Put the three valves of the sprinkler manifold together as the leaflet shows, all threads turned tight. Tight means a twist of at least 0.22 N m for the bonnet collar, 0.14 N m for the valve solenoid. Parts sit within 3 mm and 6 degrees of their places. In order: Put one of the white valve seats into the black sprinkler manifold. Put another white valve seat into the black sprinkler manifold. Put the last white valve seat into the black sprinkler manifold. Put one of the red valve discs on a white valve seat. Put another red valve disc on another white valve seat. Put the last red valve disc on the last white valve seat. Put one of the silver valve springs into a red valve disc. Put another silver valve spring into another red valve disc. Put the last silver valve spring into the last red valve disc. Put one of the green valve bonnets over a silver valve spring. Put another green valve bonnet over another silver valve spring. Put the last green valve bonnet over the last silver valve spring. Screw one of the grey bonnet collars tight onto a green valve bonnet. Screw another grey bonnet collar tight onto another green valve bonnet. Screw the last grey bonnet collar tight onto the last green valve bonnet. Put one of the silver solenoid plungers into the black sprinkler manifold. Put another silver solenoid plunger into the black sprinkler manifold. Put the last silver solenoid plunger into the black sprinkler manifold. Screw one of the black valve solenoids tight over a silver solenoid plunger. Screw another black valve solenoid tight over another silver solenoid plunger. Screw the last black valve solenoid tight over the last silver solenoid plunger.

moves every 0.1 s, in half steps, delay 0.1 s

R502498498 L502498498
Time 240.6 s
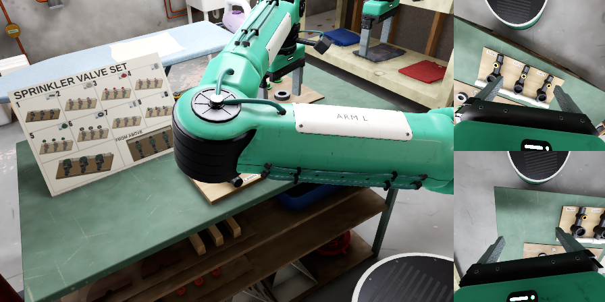C537 R599595483501600500428500431110e681552522 L525599424500600500427500431110e493558338

L497498494
L489498487
L478498476
L463498462
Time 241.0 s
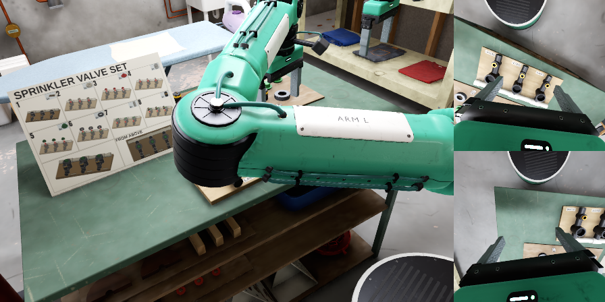C537 R599595483501600500428500431110e682552522 L523599422500600500427500432110e493558336

L454498453
L453500449
L462500458
L476498474
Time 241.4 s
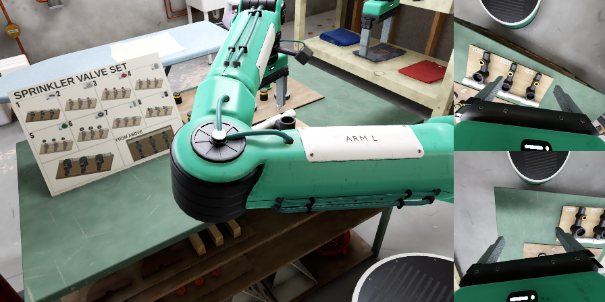C537 R599595483501600500428501431110e682552522 L513599413500600500427500431110e493561324

L489498487
hold
hold
hold
hold
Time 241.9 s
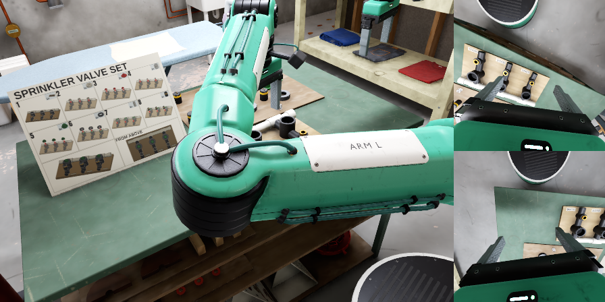C537 R599595483501600500428501431110e681552522 L510599410500600500427500431110e494562320

hold
L504496498
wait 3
B502501505
B507504516
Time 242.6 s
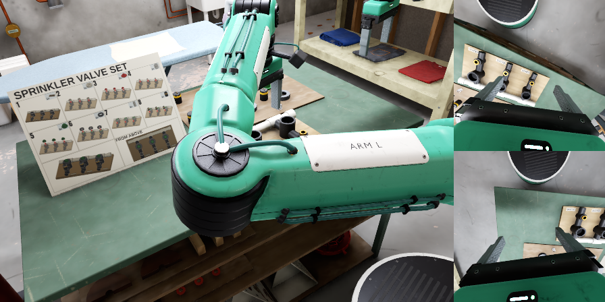C537 R598595483501600500428501431110e680552523 L511599410500600500427500431110e494562319

B514509532
B520513546
B525517557
B528519565
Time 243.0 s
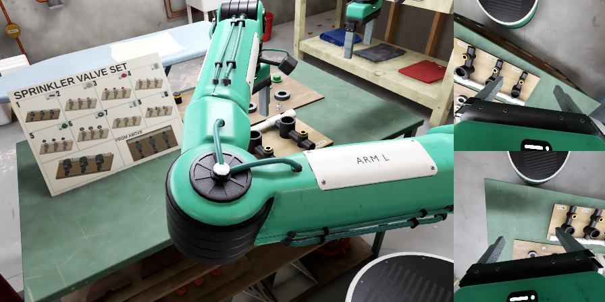C537 R582595480501600500434500425110e661552526 L501599399500600500434499425110e492562308

B529520568
B528519567
B526518562
B523515554
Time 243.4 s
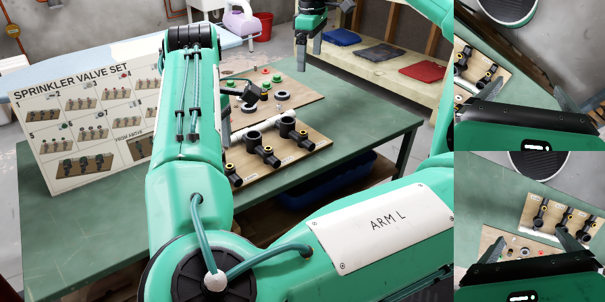C537 R546595467501600500451501413110e614552528 L483599371500600500450500413110e493562280

B518511541
B511507526
hold
hold
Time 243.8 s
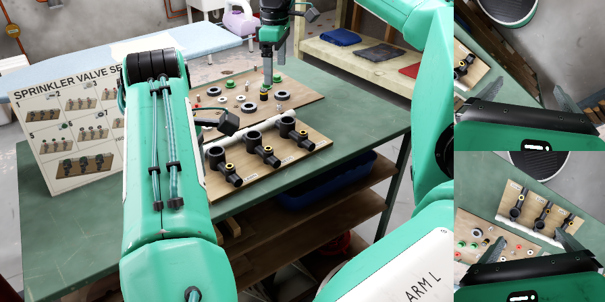C537 R524595454501600500463501407110e585552524 L474599351500600500462500408110e497562262

hold
hold
hold
hold
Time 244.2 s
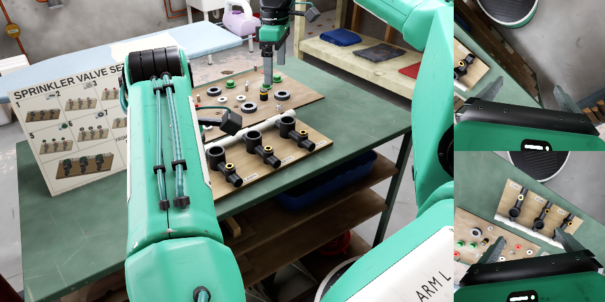C537 R525595455501600500462501407110e585552524 L475599352500600500462500408110e497562263

hold
R504500502500500500491
R499504512500504500500
R494510526500508500482
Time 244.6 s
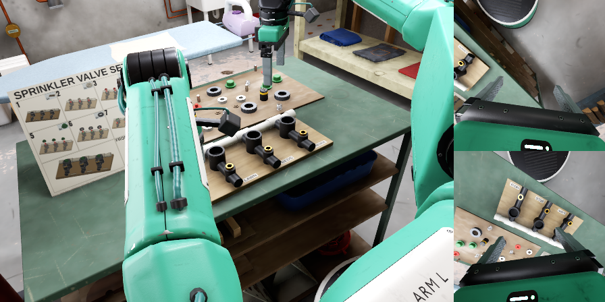C537 R525595455501600500462501407110e585552524 L475599352500600500462500408110e497562263

R489520547500514500500
R484532567500520502473
R480542584500524502500
R475546598500526500470
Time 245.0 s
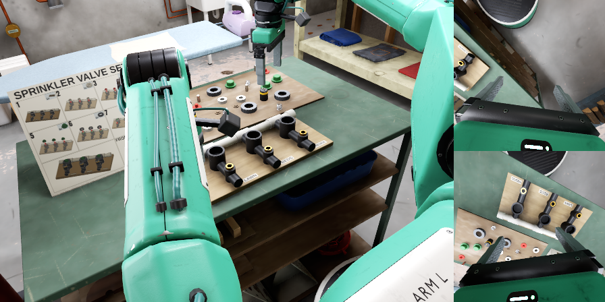C537 R522601467501600500451500413094e592558528 L475599352500600500462500408110e497562263

R474546600500528500500e535522515
R474548600502530502491
R474546600502530502500
R474546600500530502491
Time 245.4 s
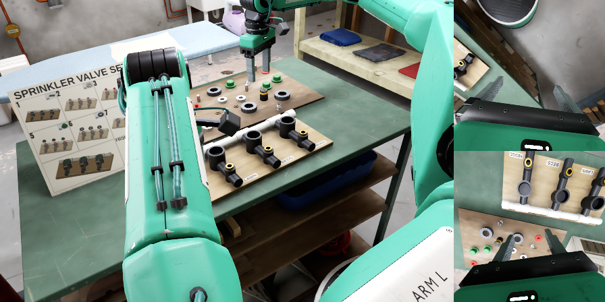C537 R517611486501600500435500424066e598562531 L475599352500600500462500408110e497562263

R474548602500530502500
R472548600502528500500
R472546600502528500500
R473544598502528502500
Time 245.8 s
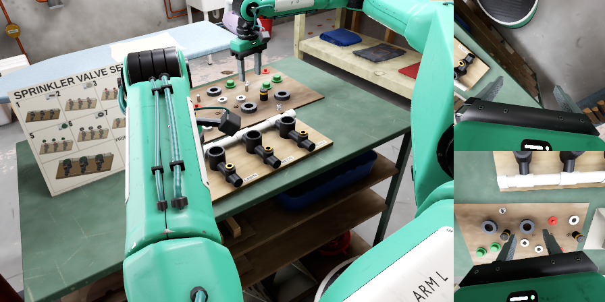C537 R511622508501600499420500440057e601567532 L475599352500600500462500408110e497562263

R476542588502526502500e486512497
R479536574502522502497
R485522553502516502500
R491512529502510502500
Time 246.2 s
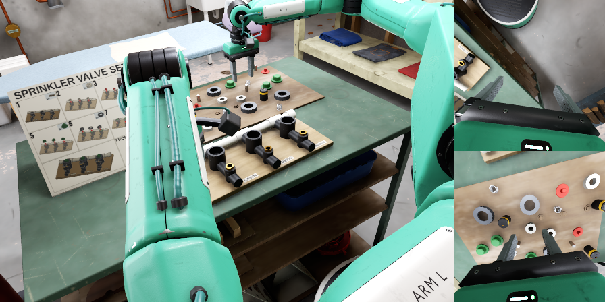C537 R506632528501600499410500457054e599571532 L475599352500600500462500408110e497562263

R497504512
hold
R500498500500500500500
hold
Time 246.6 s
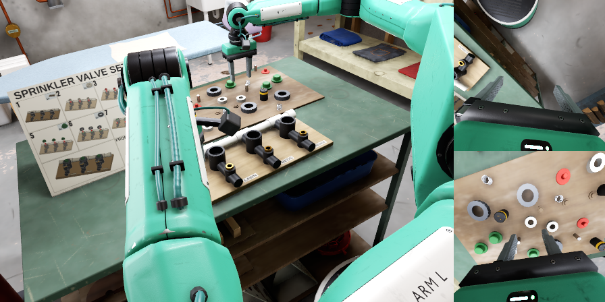C537 R504634532500600500408500461054e598572532 L475599352500600500462500408110e497562263

hold
hold
R502496498
R502494496
R502494496
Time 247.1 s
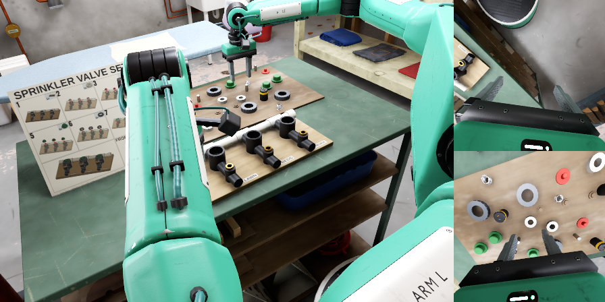C537 R504634532500600500408500461054e597572532 L475599352500600500462500408110e497562263

hold
hold
R502502498
R502508496
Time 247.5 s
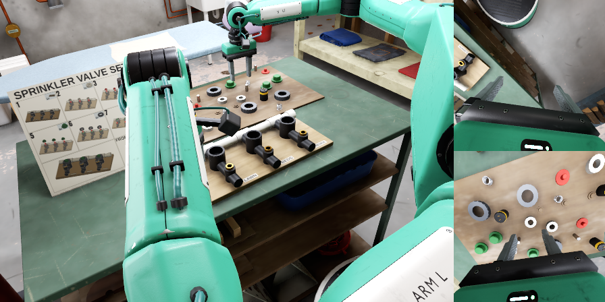C537 R504633532500600500408500461054e598571532 L475599352500600500462500408110e497562263

R500520496
R498530496
R498538496
R500542496
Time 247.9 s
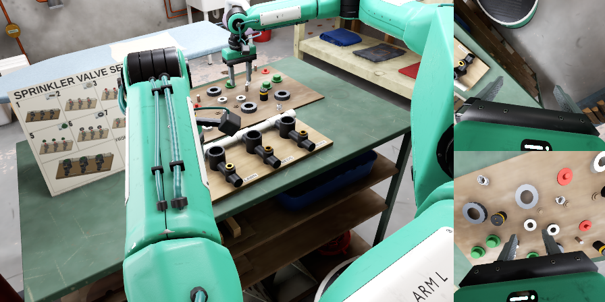C537 R504640531500600500408500461054e597574531 L475599352500600500462500408110e497562263

R500544496
R500542496
R500540498
R500532498
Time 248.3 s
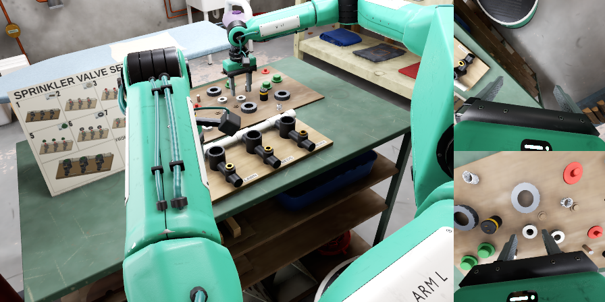C537 R504650531500600500408500461054e596578531 L475599352500600500462500408110e497562263

R502522498
R502512498
hold
hold
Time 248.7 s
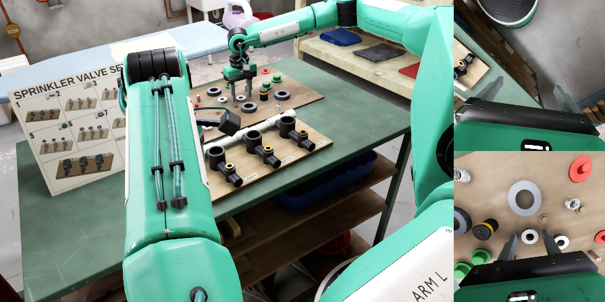C537 R504653531500600500408500461054e595579531 L475599352500600500462500408110e497562263

R500498500500500500473
hold
hold
hold
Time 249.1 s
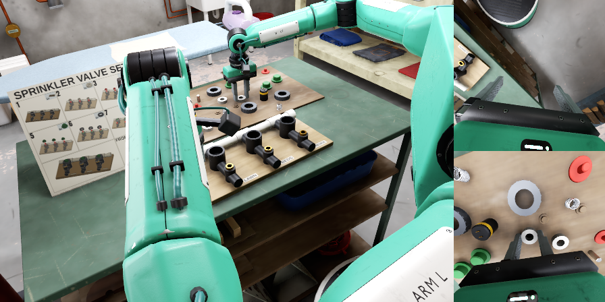C537 R504653531500600500408500461034e595579531 L475599352500600500462500408110e497562263

hold
R502498498500500500492
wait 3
R502498500
hold
R502500500
R502500500
hold
hold
R502488500
R502472498
R505446492e502474502
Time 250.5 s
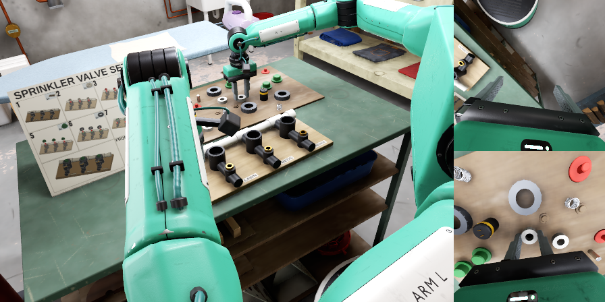C537 R504652531500600500408500461034e595579531 L475599352500600500462500408110e497562263

R509428485
R519426466
R529436445
R542456422
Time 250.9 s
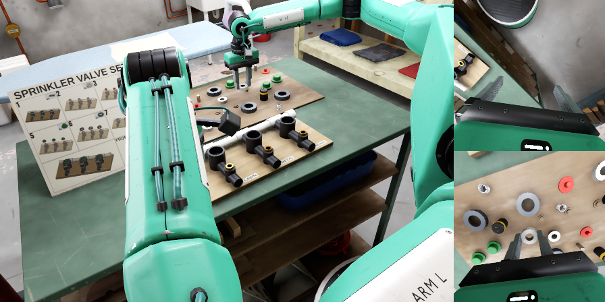C537 R508636524500600500408500461034e600572532 L475599352500600500462500408110e497562263

R551476406
R554490399
R554494395
R556494395e512494503
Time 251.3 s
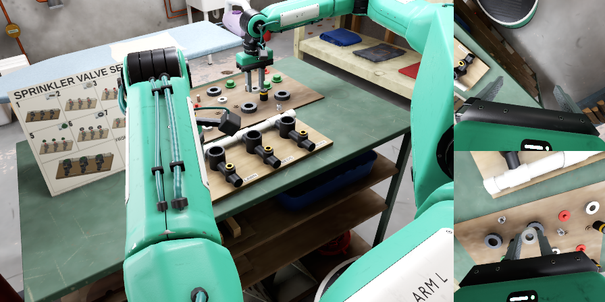C537 R519633502500600501408500461034e606571534 L475599352500600500462500408110e497562263

R556494395e502492500
R556496395e496494500
R554498397
R549496406
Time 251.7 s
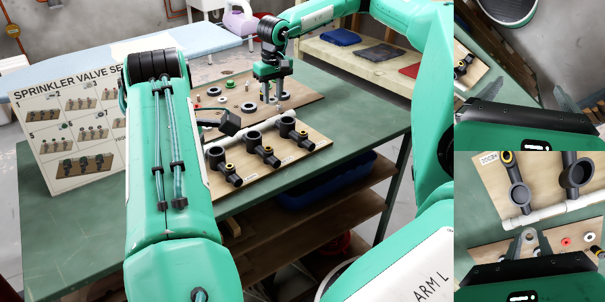C537 R529632483500600501408500461034e607570534 L475599352500600500462500408110e497562263

R544498420
R532500443
R520500464
R510498483
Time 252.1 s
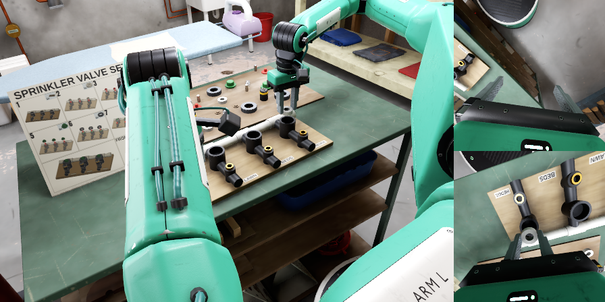C537 R537632468500600501408500461034e603570533 L475599352500600500462500408110e496562263

hold
hold
hold
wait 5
R502502498
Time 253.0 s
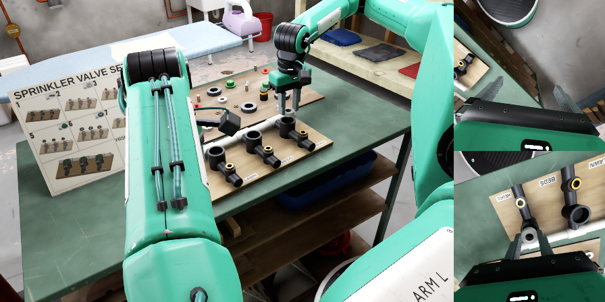C537 R537632466500600500408500461034e602570533 L475599352500600500462500408110e497562263

R500506500
R500508500
R502508500
R502508500
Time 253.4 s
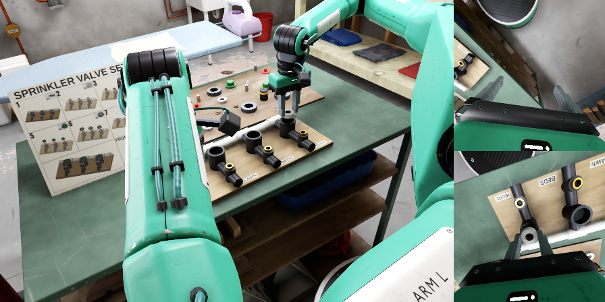C537 R537633466500600500408500461034e602571533 L475599352500600500462500408110e497562263

R500508502
R500508502
R502508500
R502510498
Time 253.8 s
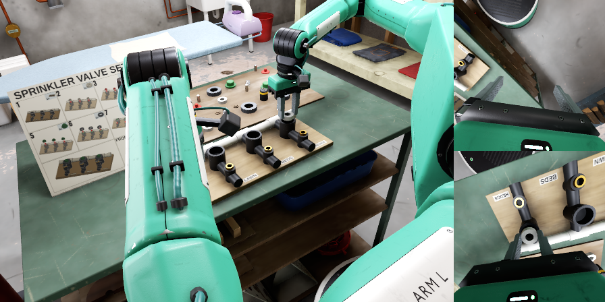C537 R537635467500600500408500461034e602572533 L475599352500600500462500408110e497562263

R502510498
R502508500
R502508500
R502506500500500502511
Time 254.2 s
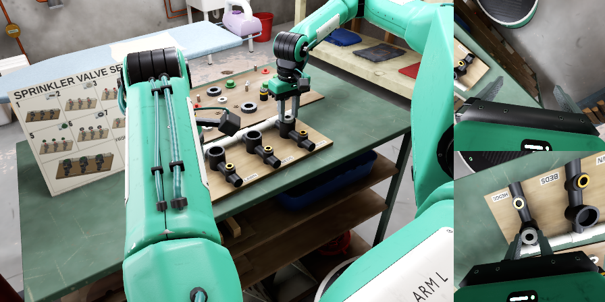C537 R537638467500600500408500461034e602573533 L475599352500600500462500408110e497562263

hold
R502500500
hold
hold
hold
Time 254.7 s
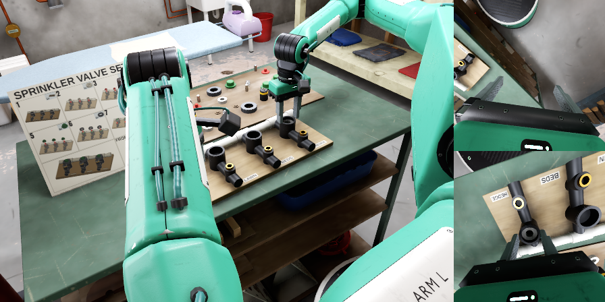C537 R537638467499600500408499461045e602573533 L475599352500600500462500408110e497562263

R494490501500496500500
R484480504500490500500
R461476510500478500500e476482494
R438476520500470500503
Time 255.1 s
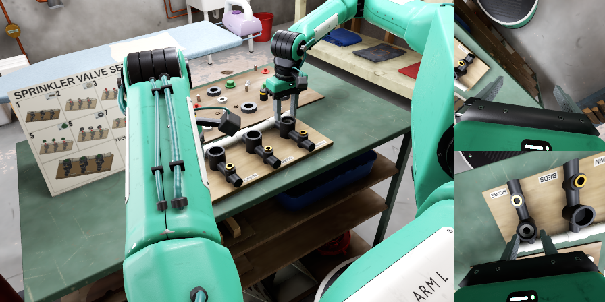C537 R534636468500600500410499456045e601573533 L475599352500600500462500408110e497562263

R413486528502462500500
R394496534502456500503
R388508536500454500500
R386516537500456502503
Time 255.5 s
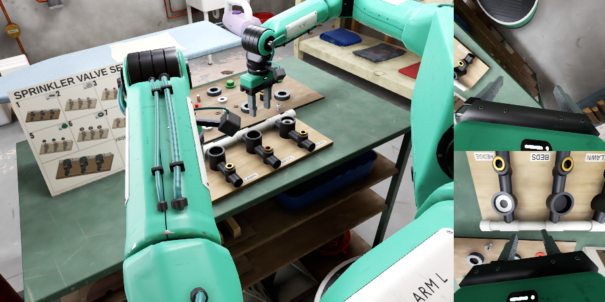C537 R514634474500600500428500431052e591571529 L475599352500600500462500408110e496562263

R386520537502456502500e425508465
R386522535502454502500e422508458
R398522533502458502500e426512457
R415520528502466502500
